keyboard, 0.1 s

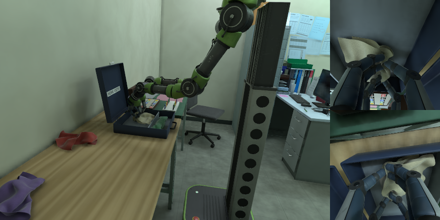R -167 490 1428, -1 100 -5, 98 0 -22, 0, tips 0 -7 144, 12 9 146, -12 11 147. L -182 489 1341, 5 96 27, -99 0 17, 0, tips 0 6 144, 12 -9 143, -12 -7 145. Base. Camera 1356, 1 31 95, 100 -5 0

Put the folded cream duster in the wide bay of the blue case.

R> f2 L> f1
